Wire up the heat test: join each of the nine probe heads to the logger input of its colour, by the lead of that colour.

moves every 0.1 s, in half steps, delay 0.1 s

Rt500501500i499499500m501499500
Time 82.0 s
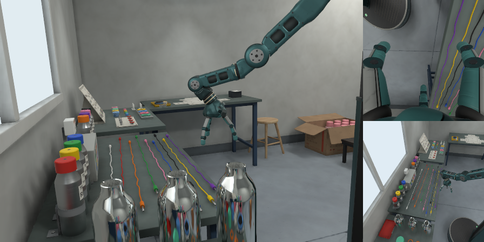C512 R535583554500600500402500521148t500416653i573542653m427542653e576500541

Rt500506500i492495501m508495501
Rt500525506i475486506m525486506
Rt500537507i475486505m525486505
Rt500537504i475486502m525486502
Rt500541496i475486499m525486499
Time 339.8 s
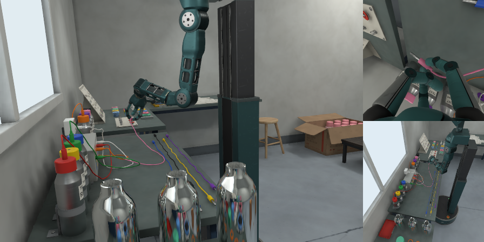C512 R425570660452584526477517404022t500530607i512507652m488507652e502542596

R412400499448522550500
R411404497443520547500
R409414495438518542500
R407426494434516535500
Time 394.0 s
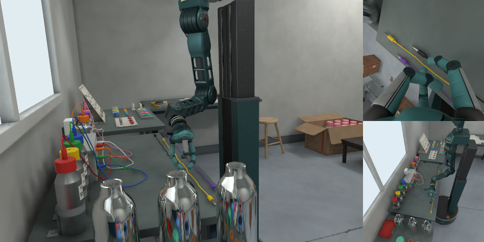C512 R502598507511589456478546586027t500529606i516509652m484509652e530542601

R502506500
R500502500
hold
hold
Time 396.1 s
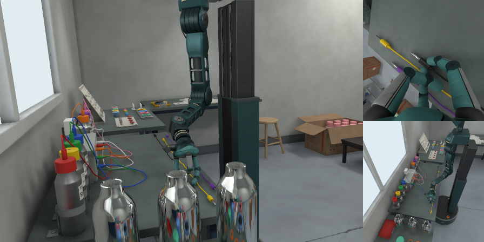C512 R505608500510589455479546586025t500529606i515509653m486508653e524543596

Ri479488487m519489487
Ri481489487m519489487
Ri483491487m517491488
Ri484491489m516492490
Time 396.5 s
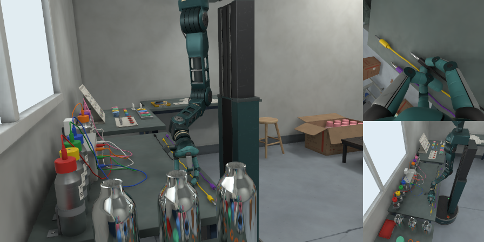C512 R505609500510589455479546586021t500529606i512507652m489507652e524544596

hold
Ri483491490m515492491
hold
hold
hold
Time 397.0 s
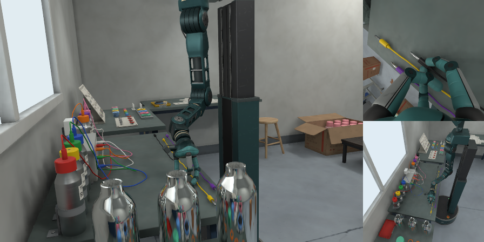C512 R505609500511589455479546586021t500529606i512507652m489507652e524543596

R500480500500500498500
R496456501
R484430500497508497500
R470412503494516493500
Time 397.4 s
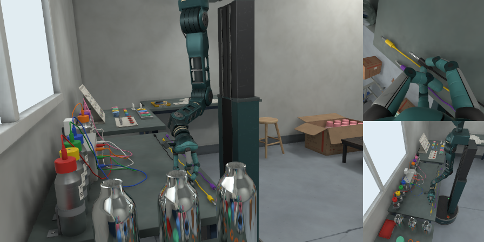C512 R504600500511588455481547586021t500529606i512507652m489507652e526543598

R446400504489526488500
R426398506484536485500
R414400509482542483500
R411402513478542484500
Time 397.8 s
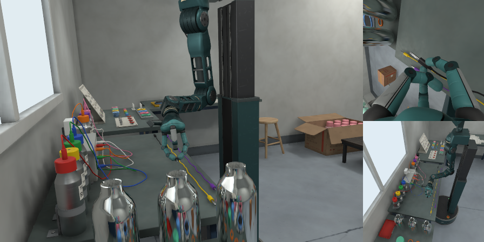C512 R489578501507582443507556582021t500529606i512507652m489507652e530543598

R407408523479542488500
R404414531479542490500
R399428545481544490500
R395446556485548487500
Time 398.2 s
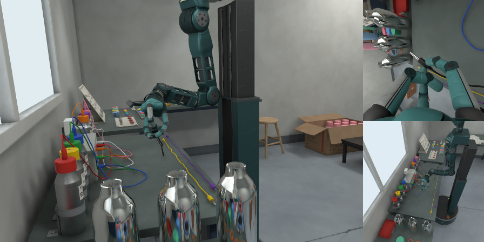C512 R469560508494572431536566566021t500529606i512507652m489507652e533543594

R395470570488552484500
R397490582490554482500
R408512592491554477500
R417530600492554475500
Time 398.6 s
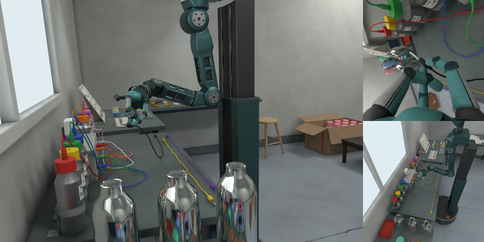C512 R447556526477568430566563540021t500529606i512507652m489507652e534543589

R426552600494552471500
R431568595494548471500
R434582582496542470500
R439590567498534472500
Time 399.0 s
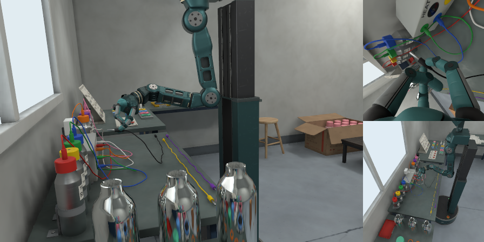C512 R432569546469569435587548510021t500529606i512507652m489507652e531543586

R451590539499526478500
R466580512501518485500
R483558496
R495538489502504498500
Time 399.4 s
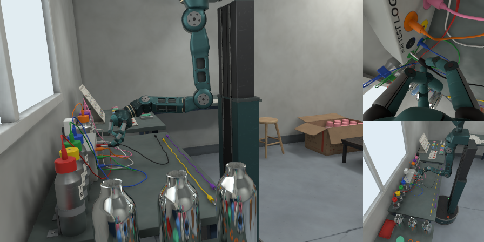C512 R424585551469572438593538497021t500529606i512507652m489507652e525544585

R500518490
R499506496
R500502500
R500502500
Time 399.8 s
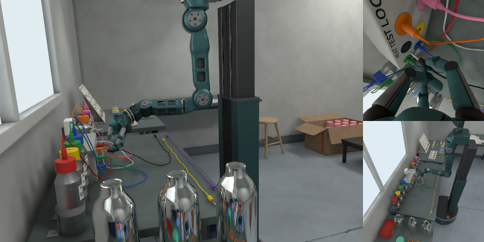C512 R424588550468572439593537496021t500529606i512507652m489507652e524544586

hold
hold
hold
R493504495502500500500
R486508491
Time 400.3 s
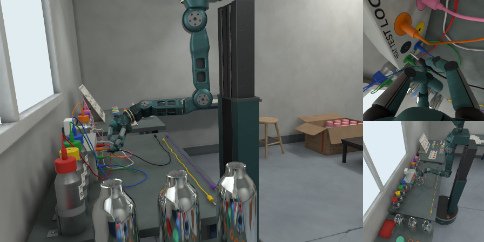C512 R424588549468573439593537496021t500529606i512507652m489507652e524544586

R481508490502498498500
R484504493
R487500497500500500500
R489500498
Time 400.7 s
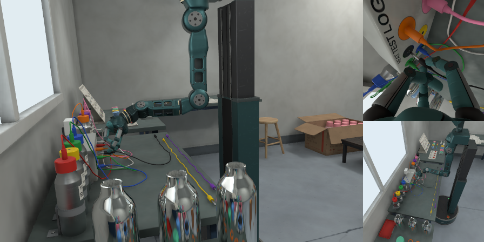C512 R420589548470574439593536497021t500529606i512507652m489507652e520544586

R489498498
R489496498
hold
hold
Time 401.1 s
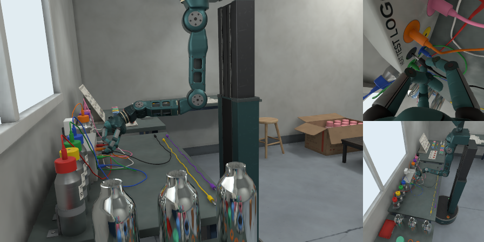C512 R418589548469573439593537497021t500529606i512507652m489507652e518544585

R500500500
hold
R498500500
R496498499
R492498500
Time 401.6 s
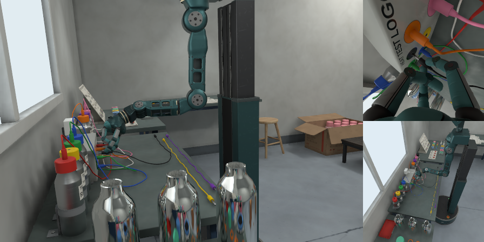C512 R418589548469573439593537497021t500529606i512507652m489507652e517544585

R487498499
R485498499
R485498497
R487498497
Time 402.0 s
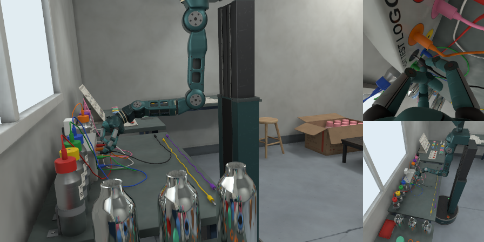C512 R416589547469573439593536497021t500529606i512507652m488507652e515544585

hold
hold
hold
Ri506503500m494503500
Ri509505499m492505499
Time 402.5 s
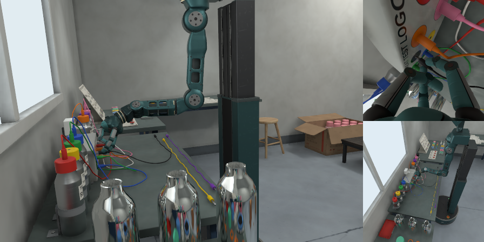C512 R415588547470574439593536497021t500529606i512507652m488507652e514544585

Ri511506499m490506499
Ri505503500m495503500
Rt500500499i498499501m501499501
Ri495497502m504498502
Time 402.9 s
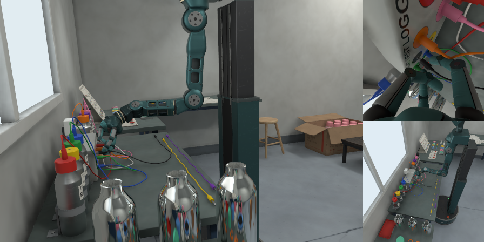C512 R414588547469573440593537497034t500529606i521512651m480512651e514544585

Rm504498501
hold
Rt500500501m502499500
hold
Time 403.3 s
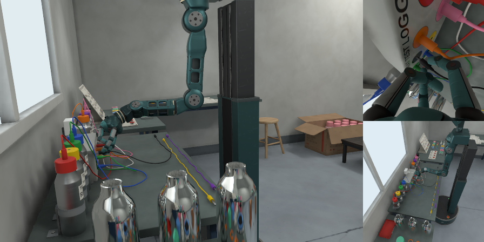C512 R415588547469573440593537497027t500529606i516509653m484509652e514544585

hold
R511502502
R521504504
R521506504
R516506500
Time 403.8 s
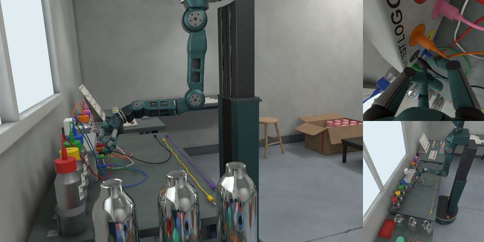C512 R417589547469573440593537497027t500529606i516509653m485509652e517544585

R508504500
hold
hold
hold
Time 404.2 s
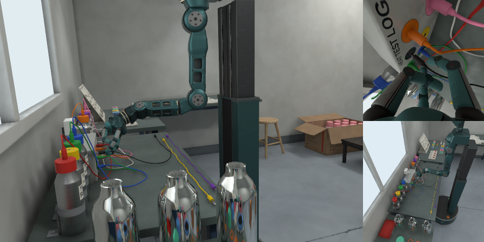C512 R419590547469573440593537497027t500529606i516509653m485509652e518544585

Ri488493497m511493497
hold
hold
Ri490494496m510494497
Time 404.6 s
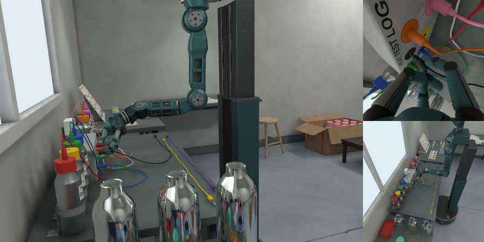C512 R419590547469573440593537497018t500529606i510506652m490506652e518544585

Ri485491493m515491494
Ri483490491m516491492
Ri481489489m519489489
Rt500500499i479488486m521488486
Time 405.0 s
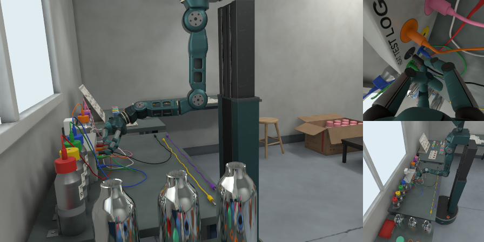C512 R419590548469573439593537497017t500529606i509505653m491505654e519544585

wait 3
R494500499
R489500498
R483498496
R474496493
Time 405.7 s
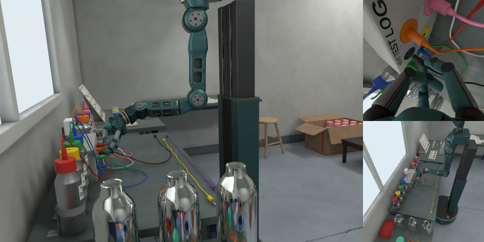C512 R419590547470574439593536497016t500529605i509505653m491505653e517544585

R468496493
R467498491
R476500493
hold
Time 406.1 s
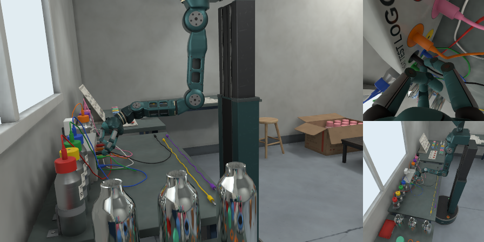C512 R416590546471574439593535498016t500529605i509505653m491505653e514544585

hold
R487496499
R496496501
R500498502
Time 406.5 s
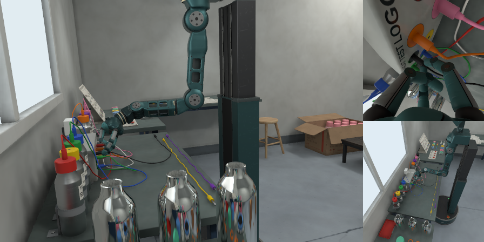C512 R416590546470574439593536498016t500529605i509505653m491505653e515544585

R502498502
R502498502
hold
hold
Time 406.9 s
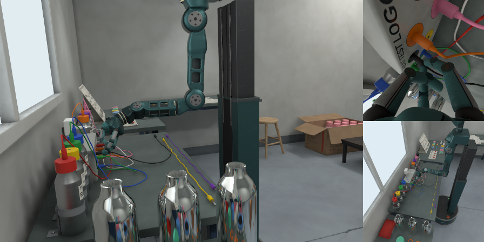C512 R416590547469573440593537497016t500529605i509505653m491505653e516544585

hold
Ri508505500m492505500
Ri510506499m490506499
Rt500500501i510506499m490506499
Ri507504500m493504500
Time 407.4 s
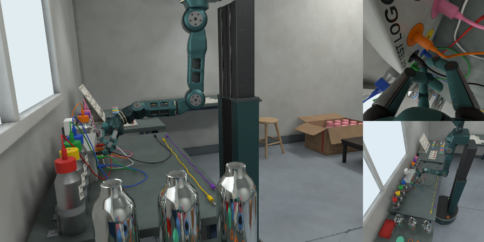C512 R416589547469573440593537497028t500529606i516509652m484509652e516544585

Ri500500501m500500501
hold
Ri497498500m503498500
hold
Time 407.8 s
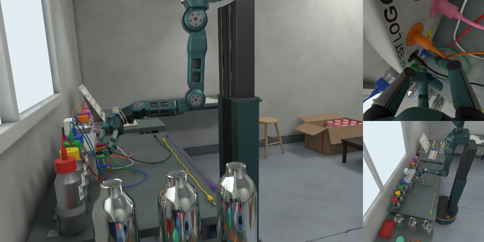C512 R416590547469573440593537497028t500529606i516509653m484509653e516544585

hold
R505482513502498502500
R510464526505494505500
R519444539517486513500
R528434545531478522500
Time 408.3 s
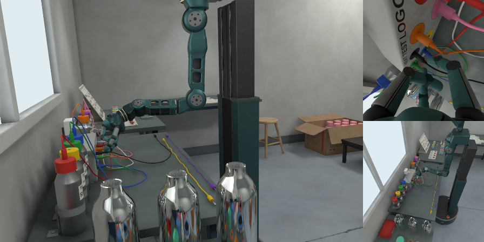C512 R418585550469575441592539501027t500529606i516509652m484509653e519544585

R535436548545470529500
R535444548552464532500
R529456549558464532500
R523468550562466531500
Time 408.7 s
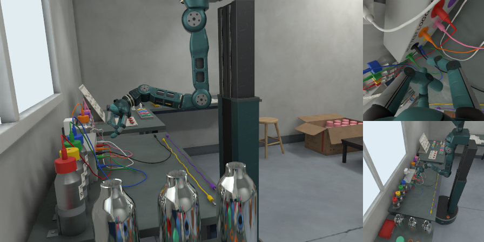C512 R425572561463585461578551537027t500529606i516509652m484509653e526544585

R520476553564466529500
R518484555563466527500
R513490561564466523500
R512496563568466520500
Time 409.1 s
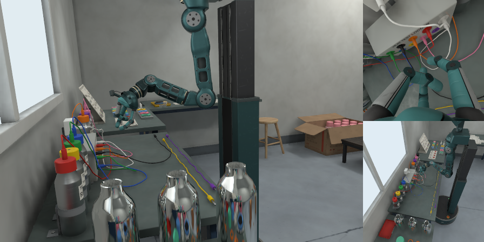C512 R430567574451587492554537575027t500529606i516509652m484509653e530544584

R508500566569466518500
R506502566569466516500
R505504569568466512500
R505504569570466509500
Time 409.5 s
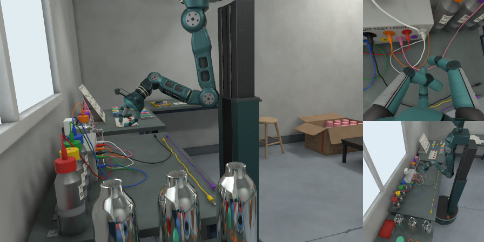C512 R431567589440577521530497595027t500529606i516509652m484509653e533543583

R505504571569466507500
R508504572568464503500
R508502572570464501500
R508502574571466499500
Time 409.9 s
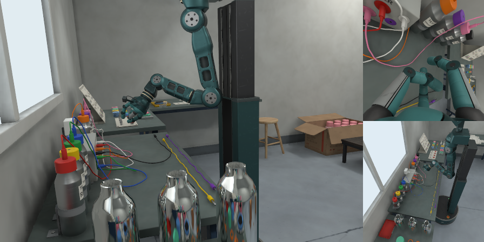C512 R433567604429559539506451587027t500529606i516509652m484509653e536542580

R512502573571466495500
R514502573570466491500
R515500570568466485500
R517502570568466481500
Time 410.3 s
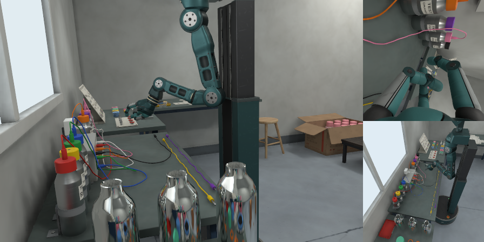C512 R436567620421541545484415550027t500529606i516509652m484509653e537542577

R519502568567466477500
R520502565566466473500
R520502563563466472500
R519502559561466468500
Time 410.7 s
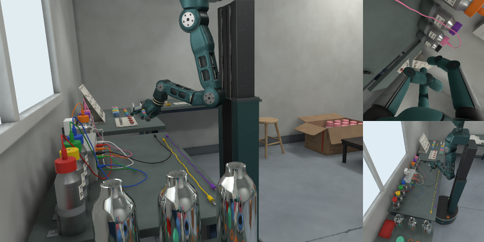C512 R440568635416535542460408499027t500529606i516509652m484509653e535542574

R519500559559468462500
R517502560558468459500
R517506558556468457500
R518508553553468454500
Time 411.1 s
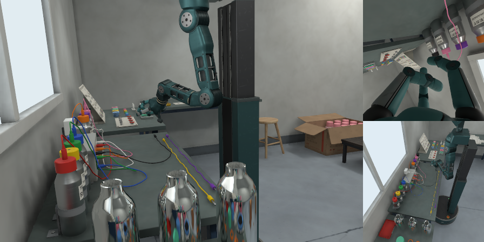C512 R444568647418543537444433451027t500529606i516509652m484509653e531543575

R519512551550468450500
R521516551548468447500
R519522549543468445500
R519526547539468442500
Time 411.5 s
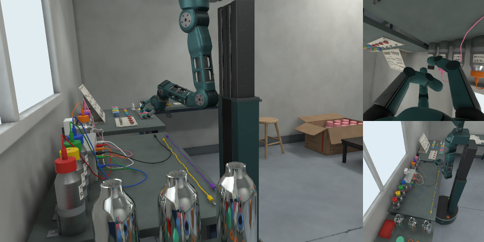C512 R449572658428559536443479421027t500529606i516509652m484509653e526544578

R520530543536466441500
R519536541533466437500
R518542537529466436500
R518542535525464437500
